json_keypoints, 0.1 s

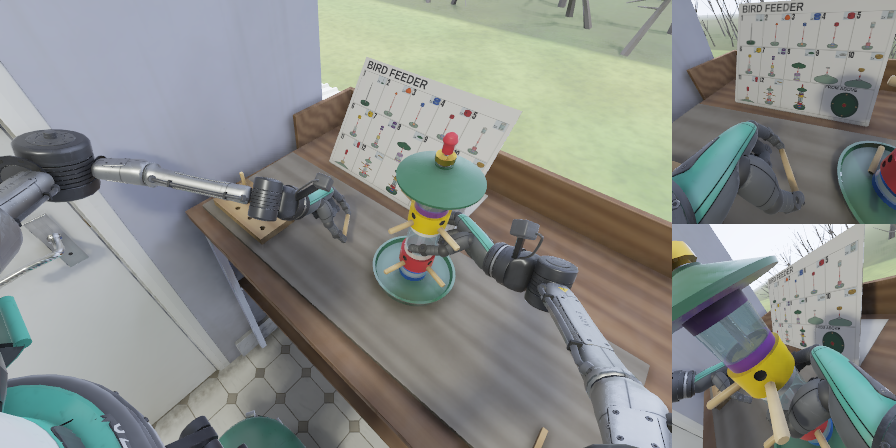R 581 -1 1074, -45 80 -40, 87 49 0, 43, tips 16 16 124, 23 72 125, 7 76 124, -10 43 56, -22 41 51. L 553 157 1012, 30 -46 -83, -83 -56 1, 44, tips 15 -7 125, 15 -87 126, 7 -45 63, -10 -42 56, -22 -42 51. Base. Camera 200 -159 1538, 48 47 -74, 69 -73 -1
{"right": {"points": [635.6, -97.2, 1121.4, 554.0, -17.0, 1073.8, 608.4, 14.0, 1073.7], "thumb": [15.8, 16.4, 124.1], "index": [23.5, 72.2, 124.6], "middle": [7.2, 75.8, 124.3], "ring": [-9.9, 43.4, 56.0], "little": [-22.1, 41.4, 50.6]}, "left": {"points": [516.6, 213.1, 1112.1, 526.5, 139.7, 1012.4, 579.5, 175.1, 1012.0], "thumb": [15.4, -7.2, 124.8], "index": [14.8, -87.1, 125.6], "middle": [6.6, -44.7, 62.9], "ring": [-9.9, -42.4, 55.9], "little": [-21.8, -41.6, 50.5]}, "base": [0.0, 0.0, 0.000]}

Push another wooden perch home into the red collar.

{"right": {"points": [635.9, -97.3, 1120.9, 560.7, -13.3, 1073.3, 602.3, 10.2, 1073.2], "thumb": [17.6, 63.6, 106.4], "index": [21.0, 50.2, 117.6], "middle": [5.7, 52.1, 114.5], "ring": [-9.9, 42.3, 56.5], "little": [-21.7, 41.4, 50.6]}, "left": {"points": [494.2, 234.7, 1113.7, 522.6, 172.9, 1011.9, 556.5, 207.9, 1011.8], "thumb": [15.4, -18.7, 124.6], "index": [15.4, -76.2, 125.6], "middle": [6.5, -44.7, 62.8], "ring": [-10.0, -42.6, 55.7], "little": [-21.3, -41.1, 50.8]}}
